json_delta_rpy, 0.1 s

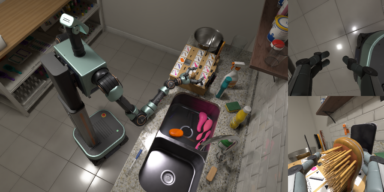R 674 -478 1079, 94 -33 8, -31 -94 -15, 75, tips 0 -47 146, 12 46 147, -12 46 146. L 132 352 386, 7 13 -99, -2 -99 -13, 32, tips 0 25 145, 12 -24 147, -12 -23 146. Base. Camera -277 -875 2193, 39 38 -84, 74 -67 4

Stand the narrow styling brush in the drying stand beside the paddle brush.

{"right": {"position": {"x": -8.7, "y": 0.9, "z": 7.7}}}
